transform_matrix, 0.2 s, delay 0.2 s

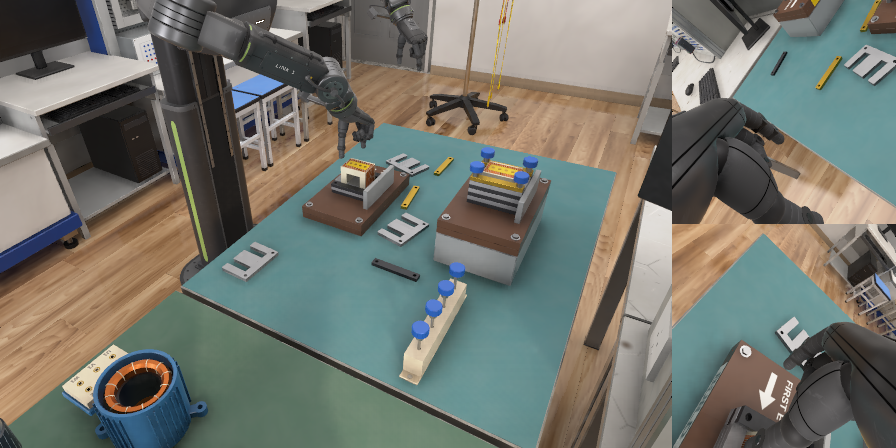R 496 -103 104, 3 -10 -99, 15 98 -9, 47, tips 12 -2 105, 13 78 106, 5 37 62, -8 34 56, -18 33 50. L 453 290 182, 0 0 -100, -93 38 0, 47, tips 13 1 104, 13 -80 105, 5 -37 62, -8 -34 55, -18 -32 50. Base. Camera 1008 -978 617, -44 68 -58, 85 52 -3
right matrix: -0.988 0.153 0.035 0.496 0.149 0.984 -0.101 -0.103 -0.050 -0.095 -0.994 0.104; gripper: 0.047; thumb: 0.012 -0.002 0.105; index: 0.013 0.078 0.106; middle: 0.005 0.037 0.062; ring: -0.008 0.034 0.056; little: -0.018 0.033 0.050
left matrix: -0.375 -0.927 0.000 0.453 -0.927 0.375 0.001 0.290 -0.001 0.001 -1.000 0.182; gripper: 0.047; thumb: 0.013 0.001 0.104; index: 0.013 -0.080 0.105; middle: 0.005 -0.037 0.062; ring: -0.008 -0.034 0.055; little: -0.018 -0.032 0.050
base: 0.000 0.000 0.000

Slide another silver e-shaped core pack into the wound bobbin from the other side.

right matrix: -0.746 0.664 -0.061 0.514 0.666 0.745 -0.040 -0.053 0.019 -0.071 -0.997 0.092; gripper: 0.039; thumb: 0.013 -0.001 0.105; index: 0.013 0.079 0.106; middle: 0.005 0.037 0.063; little: -0.018 0.033 0.051
left matrix: -0.375 -0.927 -0.001 0.454 -0.927 0.375 0.001 0.290 0.000 0.001 -1.000 0.182; gripper: 0.046; index: 0.012 -0.080 0.106; little: -0.018 -0.032 0.049
